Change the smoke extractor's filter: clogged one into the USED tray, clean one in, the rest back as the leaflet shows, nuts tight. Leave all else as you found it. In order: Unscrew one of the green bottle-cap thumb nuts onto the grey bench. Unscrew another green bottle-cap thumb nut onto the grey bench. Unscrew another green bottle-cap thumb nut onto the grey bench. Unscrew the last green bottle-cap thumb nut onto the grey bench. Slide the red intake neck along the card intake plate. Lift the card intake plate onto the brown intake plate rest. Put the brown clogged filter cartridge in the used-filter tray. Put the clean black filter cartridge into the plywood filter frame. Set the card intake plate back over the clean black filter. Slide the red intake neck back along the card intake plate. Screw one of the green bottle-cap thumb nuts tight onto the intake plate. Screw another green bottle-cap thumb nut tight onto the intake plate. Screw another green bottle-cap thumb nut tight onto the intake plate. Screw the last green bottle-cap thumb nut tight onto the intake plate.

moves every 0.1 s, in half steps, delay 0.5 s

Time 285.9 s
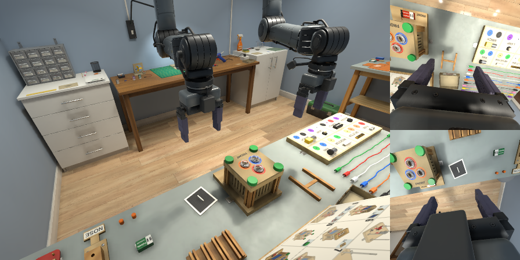C533 R502575360500600500413500451094e474527446 L593579392500600500587500549094e583523482

hold
B500499498
B499497492
B499494483
B498490475
B497487467
B496484459
B496482452
B495480445
B494477439
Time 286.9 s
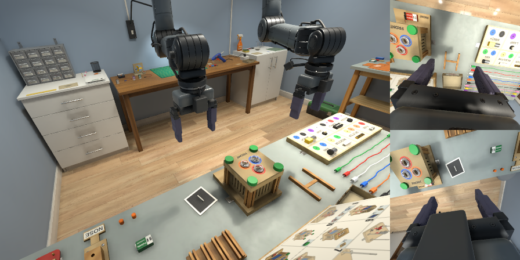C533 R494575361500600500410500455094e470527448 L586579388500600500590500545094e581523479

B494475434
B494474430
B493472426
B492471422
B492470420
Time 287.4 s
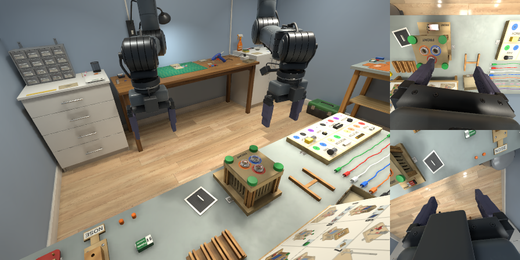C533 R460575366500600500404500473094e454527456 L556579376500600500596500527094e568523465

B492470419
B492469419
B491469419
B492470420
B492471422
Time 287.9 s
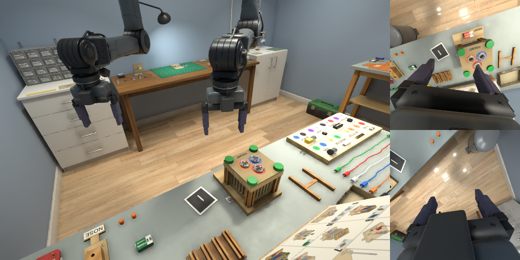C533 R413575386500600500400500502094e433527474 L508579368500600500600500498094e545523450

B493472425
B493474429
B493475433
B494477439
B495479445
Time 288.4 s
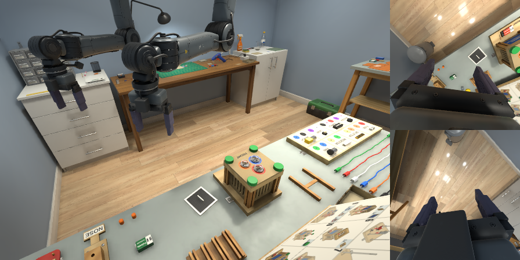C533 R371575421500600500405500532094e417527499 L456579375500600500595500468094e517523442

B496482451
B497484458
B497487466
B498490473
B498493481
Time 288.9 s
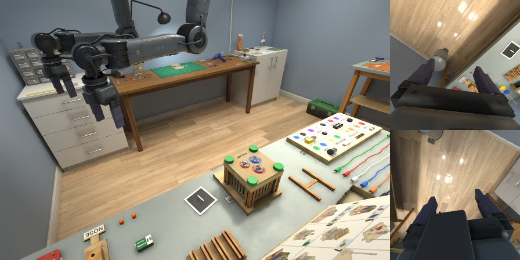C533 R347575457500600500416500555094e411527522 L418579392500600500584500445094e493523442

B499496490
hold
hold
E501517
E514514
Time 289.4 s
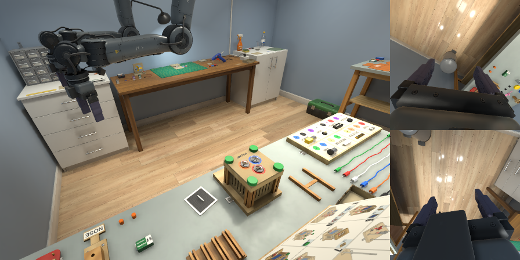C533 R339575477500600500424500564094e410527533 L401579404500600500576500436094e482523444

E540508
E573500
E604490
E628479
E642470
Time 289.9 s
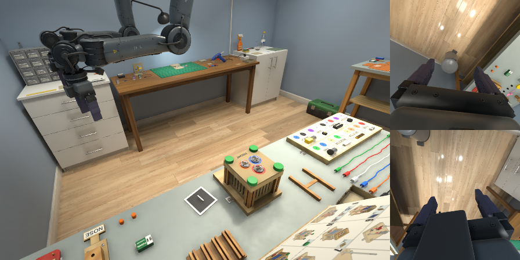C533 R338575478500600500424500565094e409527534 L400579404500600500576500435094e481523444

E644468
E633470
E610475
E578482
hold
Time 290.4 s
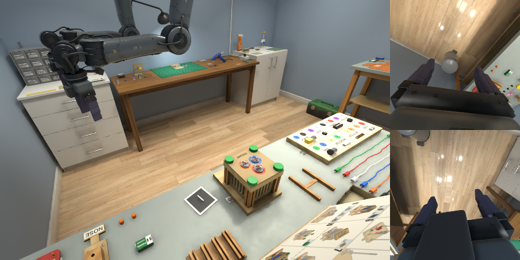C533 R338575478500600500424500565094e409527534 L400579404500600500576500435094e481523444

hold
hold
hold
hold
hold
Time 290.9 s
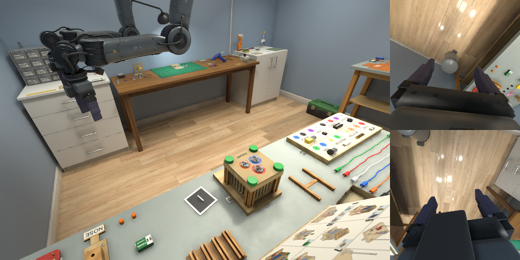C533 R338575478500600500424500565094e409527534 L400579404500600500576500435094e481523444

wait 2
L502500496500502500500
L505498489500506500500
L508494479502510501500
L511492472501514503500
L517492464501520503500
L525492457501524503500
L530488448500528504500
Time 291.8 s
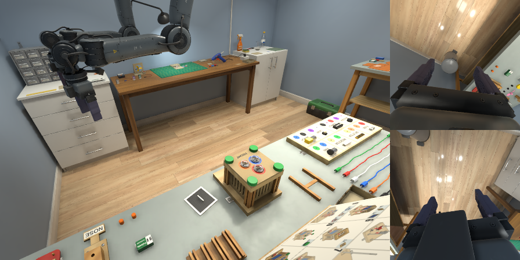C533 R338575478500600500424500565094e409527534 L400579404500600500575500434094e481523444

L537488442500532504500
L545488440500534504500
L553488437498538504500
L562488432497542505500
L572488430496544505500
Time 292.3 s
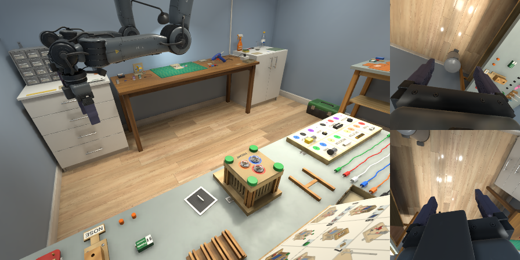C533 R338575478500600500424500565094e409527534 L405577394498600501562503422094e481523444

L581490435496546505500e512502497
L590492437494548504500
L601494442495548502500
L608496448493550501500
L613498455493552501500
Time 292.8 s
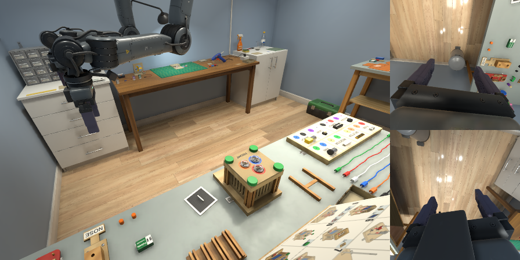C533 R338575478500600500424500565094e409527534 L420573376493600502530504405094e482523442

L619502465494550499500
L621502474492550498500e516504503
L621502483493550497500e517506506
L622504495494548495500e513504504
L619506502494548495500e510502503
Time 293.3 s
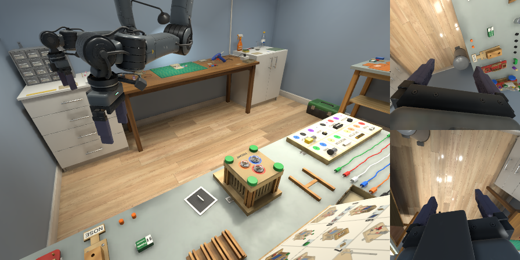C533 R338575478500600500424500565094e409527534 L446572360491600500484499401094e484524442

L615506511495546496500e510502503
L608506519498542495500e511502505
L601506525499540493500
L593508527499538493500
L584508529500534496500
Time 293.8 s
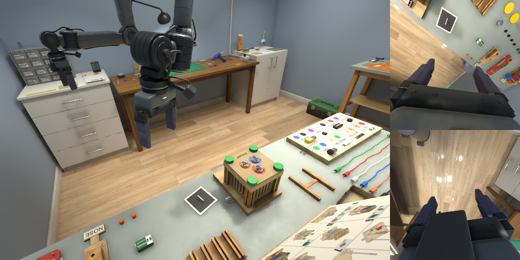C533 R338575478500600500424500565094e409527534 L480572355492600498441494420094e487524442

L572506530500530496500
L561504530500526496500
L552504530502522496500
L541502525502518496500
L529502518502514496500
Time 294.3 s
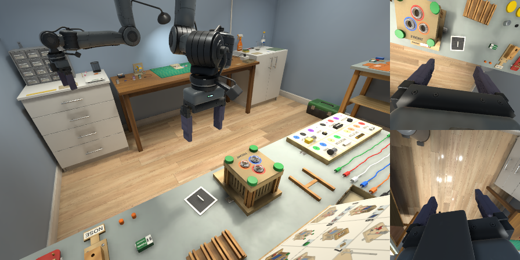C533 R338575478500600500424500565094e409527534 L508574361496600499415496448094e489525443

L519502511501508498500
L511500505
L504500502
hold
hold
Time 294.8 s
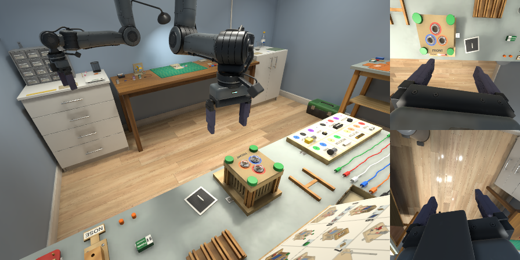C533 R338575478500600500424500565094e409527534 L523575368499600500405499468094e489525444

hold
L500500500500502500500
hold
R500506500e500508500 L500506500e501508503
R500520500e500520500 L500518500e503520504
R500534500e500534500 L500534500e504534502
R500546500e500540500 L500546500e506542501
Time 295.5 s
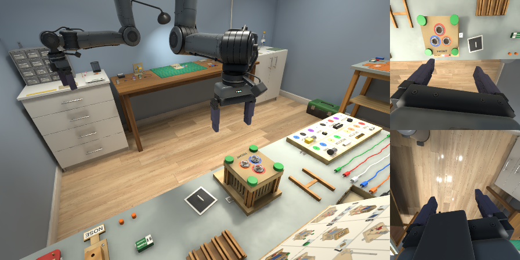C533 R338575478500600500424500565094e409527534 L525576370500600500405500470094e489525444

R500552500e502542501 L500552500e510544503
R502546501e502540501 L500546500e505542503
R502538501e502540501 L500538500e500540500
R500538500e500540500 L500538500e500540500
R498540499e500540500 L500540500e501540498
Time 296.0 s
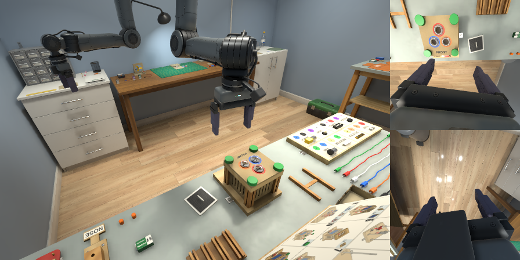C533 R338581478500600500424500565094e409533534 L525581369500600500404500471094e491531445

R500538500e500540500 L500538500e499540497
R500538500e500540500 L498538499e498540499
R500534500e500540500 L500534500e495540497
R500520500e501534498 L500520500e490532493
Re501516498 Le492514494
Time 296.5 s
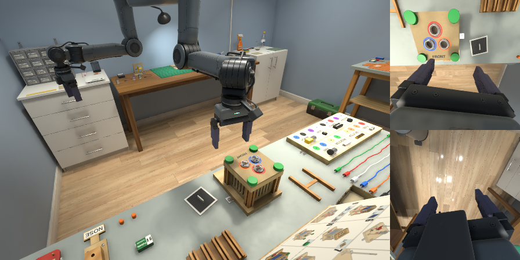C533 R338593478500600500424500565094e409544534 L525594370500600500404500471094e491543445

hold
hold
hold
hold
L500510500500500500460
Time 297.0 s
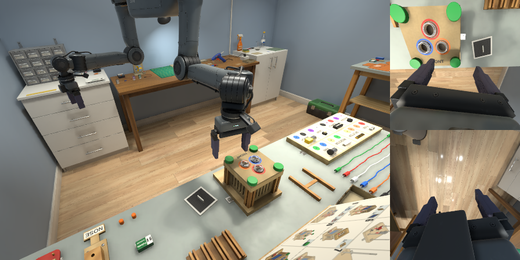C533 R338601478500600500424500565094e410553534 L525601369500600500404500471094e489551444

L502518501500500500460
L503520504500498500460
L499518502500500500460
L500518500500500500466
L501520498
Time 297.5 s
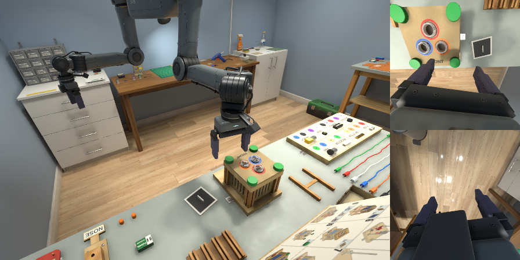C533 R338601478500600500424500565094e410553534 L525601369500600500404500471094e490551445

L500518500
L499516502
L500512500
L501506498500500500480
L501502498
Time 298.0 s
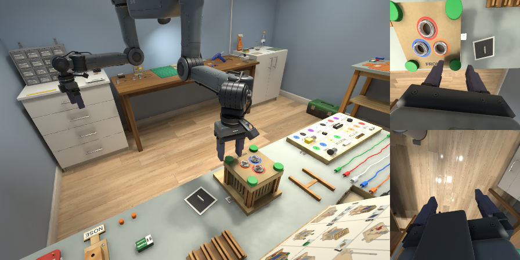C533 R338601478500600500424500565094e409553534 L525607370500600500405500470046e495552447

hold
hold
hold
hold
L503500499500450500500
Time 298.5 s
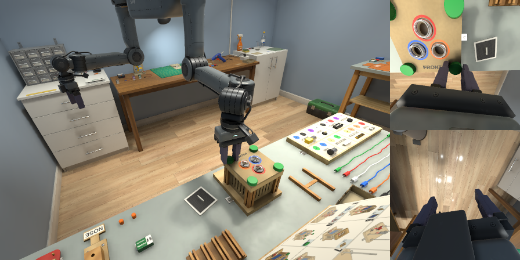C533 R338601478500600500424500565094e409552534 L525610370500600500404500470029e498552448

L503500499500400500500
L503500499500382500500
L503500499500382500500
L503500499501382498500
L503500499501382498500
L503500499500382500500
L503500499500384500500
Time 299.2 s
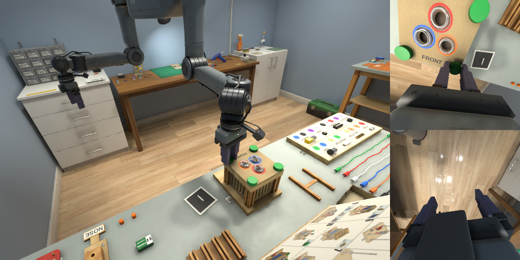C533 R338601478500600500424500565094e409553534 L525610370499600500437500422028e498552451

L503500499500384500500
L503500499500382500500
L503500499502382501500
L503500499502382501500
L503500499500382500500
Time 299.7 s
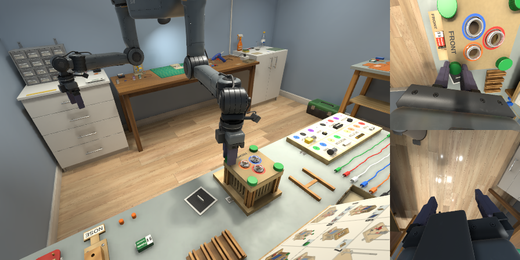C533 R338601478500600500424500565094e409553534 L525610370500600500542500409028e500552456

L503500499500384500500
L503500499500384500500
L503500499500382500500
L503500499500382500500
L503500499500382500500
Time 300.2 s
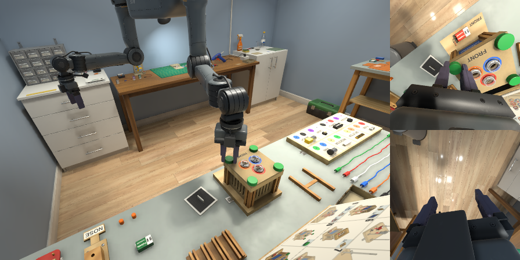C533 R338601478500600500424500565094e409553534 L524610370500600500600500499028e503552457

L503500499500382500500
L503500499500384500500
L503500499500382500500
L503500499500382500500
L503500499500382500500
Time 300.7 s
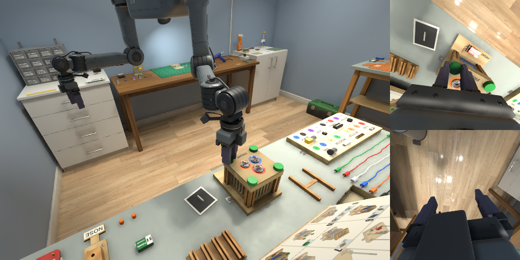C533 R338601478500600500424500565094e410553534 L524610370500600500545500589028e507552454

L503500499500382500500e504500491
L503500499500384500500e497500501
L503500499500384500500e499500502
L503500499500382500500e500500500
L503500499500382500500e500500500
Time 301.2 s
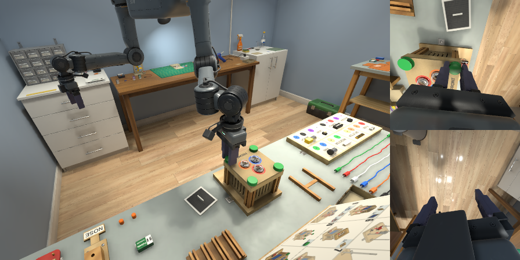C533 R338601478500600500424500565094e410553534 L524610370500600500439500579028e511552449

L503500499500384500500e501500498
L503500499500392500511e503498495
L503500499500432500500
hold
hold
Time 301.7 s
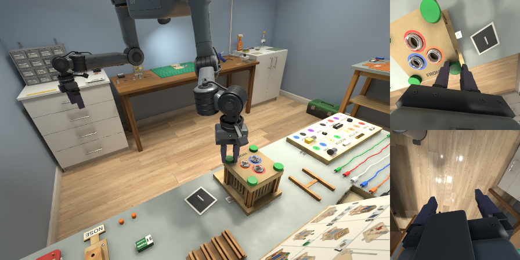C533 R338601478500600500424500565094e409553534 L524610370500600500402500480028e510552449

hold
L500500500500500500500
L499500502500508500500
L500500500500550500500
L500500500500594500500
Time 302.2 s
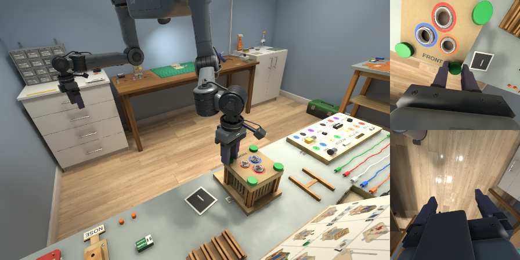C533 R338601478500600500424500565094e410553534 L525610370500600500425500434039e511552448

L497500501500614500500
L500500500500618500500
L500500500500618500500
L500500500498618499500
L500502500500616500500
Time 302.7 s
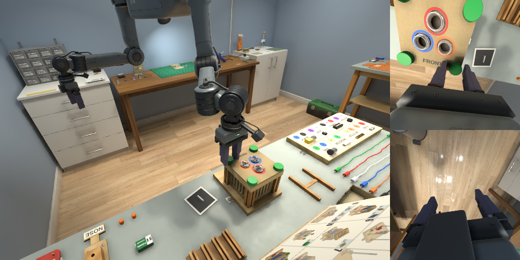C533 R338601478500600500424500565094e409553534 L525610370500600500406500465039e510552450

L500500500500616500500
L500498500499618502500
L500500500499616502500
L498500499500616500500
L500500500500618500500
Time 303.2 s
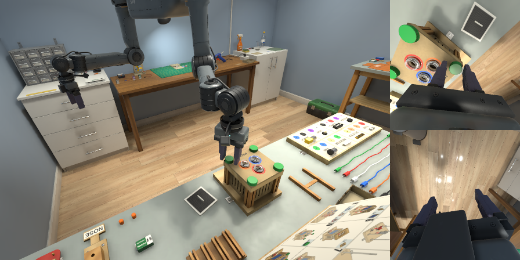C533 R338601478500600500424500565094e409553534 L525610370500600500428500569039e506552455

L500500500500618500500
L500500500500616500500
L500500500500616500500
L500500500500618500500
L500500500500618500500
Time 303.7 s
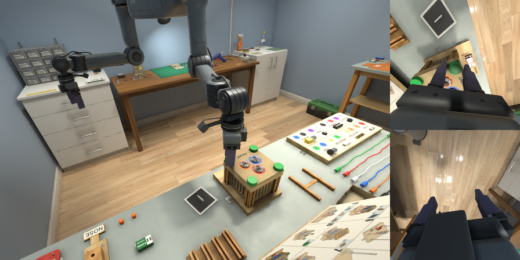C533 R338601478500600500424500565094e409553534 L525610370500600500531500595039e503553457

L500500500500616500500
L500500500500616500500e490500475
L500500500500618500500
L501500498500618500500
L500500500502618501500
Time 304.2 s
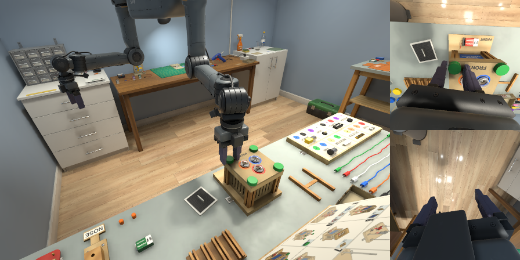C533 R338601478500600500424500565094e409553534 L525610370500600500599500514039e500553456

L500500500502616501500
L498500499500616500500
L500500500500618500500e500498482
L500500500500618500500e499498493
L500500500500616500500e499500497
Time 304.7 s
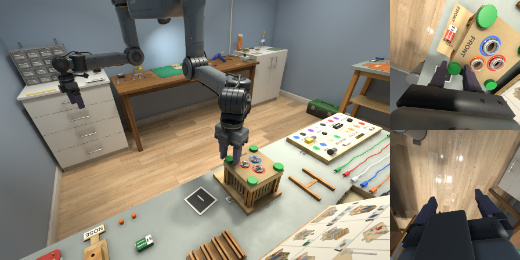C533 R338601478500600500424500565094e410553534 L525610370500600500556500417039e498552449

L500500500500616500500e501500498
L500500500500618500500e500500500
L500500500500610500480e500500500
L500500500500566500500
L500500500500522500500
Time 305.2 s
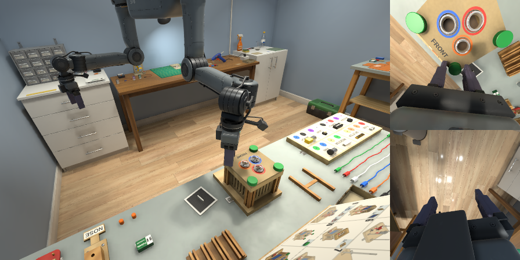C533 R338601478500600500424500565094e410553534 L525610370500600500450500413039e498552445

hold
hold
hold
hold
hold
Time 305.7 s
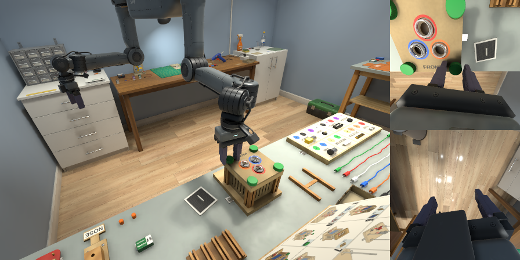C533 R338601478500600500424500565094e409553534 L525610370500600500405500470039e498552445

hold
hold
hold
hold
L502500501500452500500
L502500501500402500500
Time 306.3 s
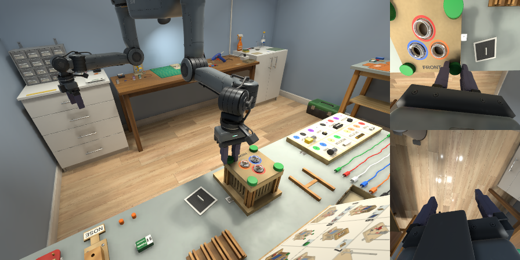C533 R338601478500600500424500565094e409553534 L525610369500600500405500470029e498552445

L502500501500382500500
L502500501501382498500
L502500501501382498500
L500500500500382500500
L500500500500382500500
L500500500502384501500
L501500498502384501500
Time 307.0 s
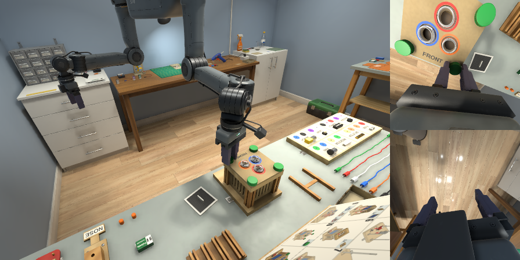C533 R338601478500600500424500565094e409552534 L525610370500600500446500416029e498552451

L501500498500382500500
L501500498500382500500
L501500498500382500500
L501500498500382500500
L501500498500384500500
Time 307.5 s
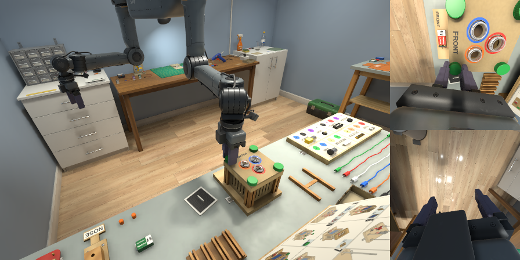C533 R338601478500600500424500565094e409553534 L525610370500600500552500415029e500552456

L504500497500384500500
L504500497500382500500
L504500497500382500500
L504500497500382500500
L504500497500382500500
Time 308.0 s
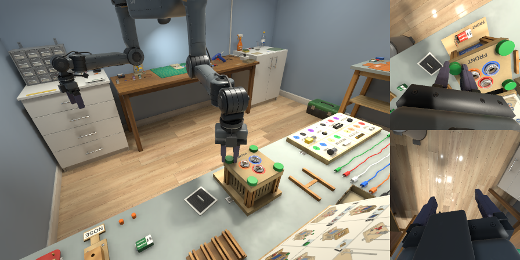C533 R338601478500600500424500565094e409553534 L524610370500600500599500510029e502552457

L503500499500382500500
L504500500501384498500
L504500500501384498500
L504500500500382500500
L504500500500382500500
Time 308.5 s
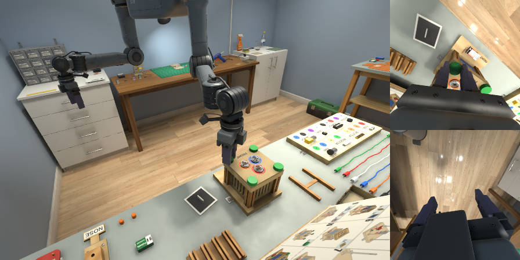C533 R338601478500600500424500565094e409553534 L524610370500600500534500594029e506552455

L504500500500382500500e514498485
L504500502500382500500e507500495
L504500502500384500500e503498499
L504500502502382501500e502498501
L502500501502382501500e503500499
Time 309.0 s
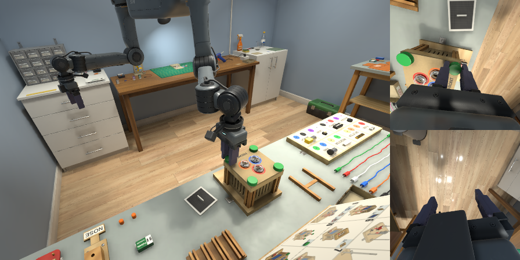C533 R338601478500600500424500565094e410553534 L524610370500600500431500572029e510552450

L502500501500392500510
L502500501500434500500e504500497
L502500501500476500500
hold
L500498500500510500500
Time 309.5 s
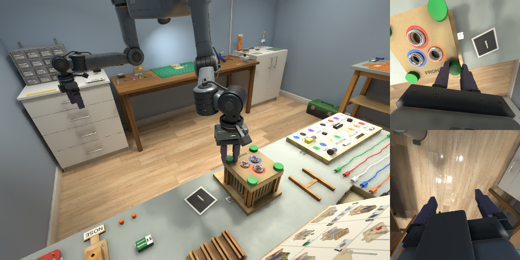C533 R338601478500600500424500565094e410553534 L525610369500600500405500469029e511552449

L500500500500552500500
L500500500500594500500
L498500499500614500500
L500500500500618500500
L500500500500618500500
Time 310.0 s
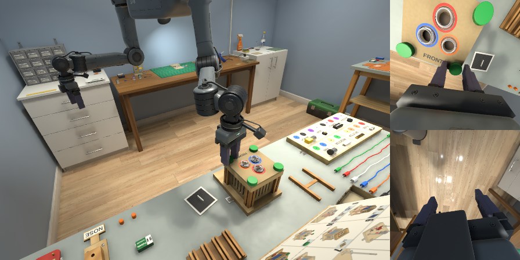C533 R338601478500600500424500565094e410553534 L525610370500600500425500434039e512552449

L500500500500616500500
L500500500499616502500
L500500500499618502500
L498500499500618500500
L500500500500616500500
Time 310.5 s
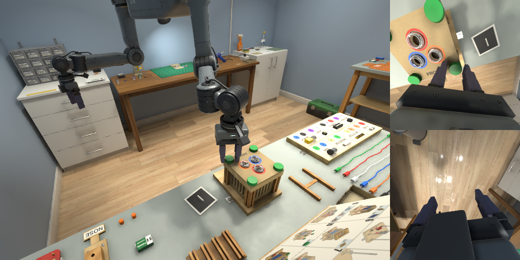C533 R338601478500600500424500565094e409553534 L525609370500600500402500521039e508552454

L500500500500616500500
L500500500500618500500
L500500500500618500500
L500500500500616500500
L498500499500616500500
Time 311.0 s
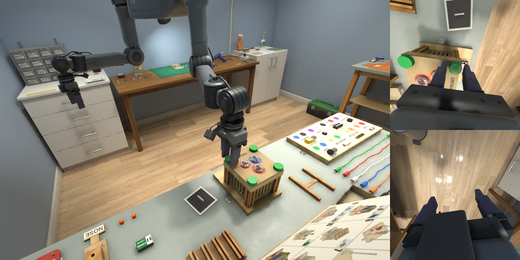C533 R338601478500600500424500565094e409553534 L525609370500600500476500597039e504553457

L500500500500618500500
L500500500500618500500
L500500500500616500500
L500500500500616500500
L500500500500618500500
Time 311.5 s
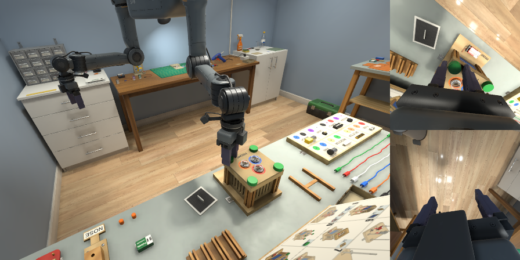C533 R338601478500600500424500565094e409553534 L525610370500600500576500565039e501553457

L500500500500618500500e492498470
L501498498500618500500
L501500498502616501500
L499500502503616499500
L500500500500618500500e498498481
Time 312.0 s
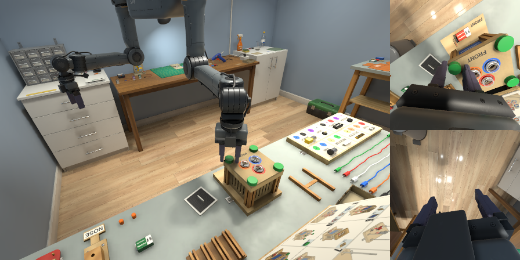C533 R338601478500600500424500565094e410553534 L525610370500600500591500459039e499553454

L500500500500618500500e499498493
L499500502500616500500e499500497
L500500500500616500500e499500497
L500500500500616500500e500500500
L500500500500608500480e500500500
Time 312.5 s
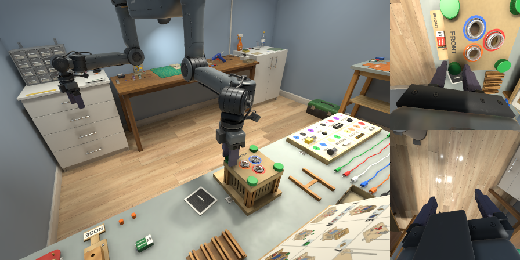C533 R338601478500600500424500565094e410553534 L525609370500600500503500400039e498552446

L500500500500568500500
L500500500500524500500
L500500500500504500500
hold
hold
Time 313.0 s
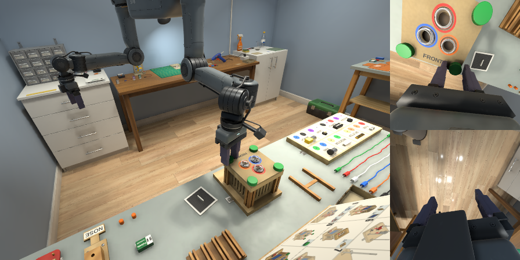C533 R338601478500600500424500565094e410553534 L525609370500600500413500452039e497552445

hold
hold
L502500501500450500500
L502500501500400500500
L502500501500384500500
